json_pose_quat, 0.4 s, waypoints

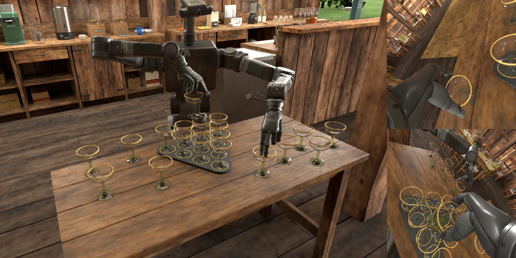R 384 -8 1001, 0 -1 -100, 57 82 -1, 78, tips 15 2 124, 24 94 125, 6 94 126, -10 43 56, -22 42 51. L 650 245 871, 0 0 -100, -91 42 0, 96, tips 15 13 123, 23 -102 126, 6 -106 126, -10 -41 66, -21 -39 59. Base. Camera 1598 -119 1423, -90 8 -43, 9 100 -2
{"right": {"position": [0.384, -0.008, 1.001], "rotation": [0.003, 0.297, 0.955, -0.005], "gripper": 0.078, "thumb": [0.015, 0.002, 0.124], "index": [0.024, 0.094, 0.125], "middle": [0.006, 0.094, 0.126], "ring": [-0.010, 0.043, 0.056], "little": [-0.022, 0.042, 0.051]}, "left": {"position": [0.650, 0.245, 0.871], "rotation": [0.001, 0.541, -0.841, 0.002], "gripper": 0.096, "thumb": [0.015, 0.013, 0.123], "index": [0.023, -0.102, 0.126], "middle": [0.006, -0.106, 0.126], "ring": [-0.010, -0.041, 0.066], "little": [-0.021, -0.039, 0.059]}, "base": [0.000, 0.000, 0.000]}

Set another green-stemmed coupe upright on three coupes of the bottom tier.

{"right": {"position": [0.380, -0.004, 0.988], "rotation": [0.002, 0.266, 0.964, -0.002], "gripper": 0.062, "thumb": [0.017, 0.036, 0.121], "index": [0.022, 0.072, 0.125], "middle": [0.006, 0.079, 0.124]}, "left": {"index": [0.023, -0.106, 0.124]}}
